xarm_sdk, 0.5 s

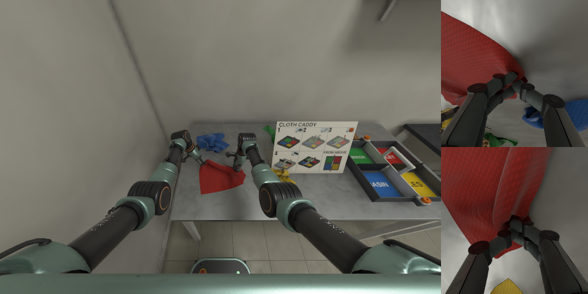R 600 -93 824, -4 12 -99, 100 1 -4, 0, tips 0 -2 146, 12 2 147, -12 4 147. L 638 105 840, 8 -34 -94, 82 55 -13, 0, tips 0 5 145, 12 -5 148, -12 -6 145. Base. Head 0 49. Camera 134 0 1551, 66 0 -75, 0 -100 0
right.set_servo_cartesian([600.2, -93.4, 824.2, -177.9, -7.0, 90.2])
right.set_gripper_position(0)
right.move_thumb(0.0, -1.8, 145.7)
right.move_index(11.5, 1.6, 147.0)
right.move_middle(-11.5, 4.1, 147.0)
left.set_servo_cartesian([638.0, 105.1, 839.9, -172.2, 19.2, 126.3])
left.set_gripper_position(0)
left.move_thumb(0.0, 5.4, 145.2)
left.move_index(11.5, -5.0, 147.7)
left.move_middle(-11.5, -5.8, 145.5)
base.move(0.0, 0.0, 0.0)
head.move(0.0, 48.6)

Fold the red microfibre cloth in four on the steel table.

right.set_servo_cartesian([605.5, -95.8, 840.2, -179.0, -8.8, 90.3])
right.move_thumb(0.0, 19.0, 132.8)
right.move_index(11.5, -15.3, 138.0)
right.move_middle(-11.5, -13.9, 138.0)
left.set_servo_cartesian([638.1, 104.9, 839.7, -172.2, 19.2, 126.3])
left.move_thumb(0.0, -14.9, 133.5)
left.move_index(11.5, 15.5, 137.4)
left.move_middle(-11.5, 8.9, 138.3)
base.move(-0.1, 0.0, 0.0)
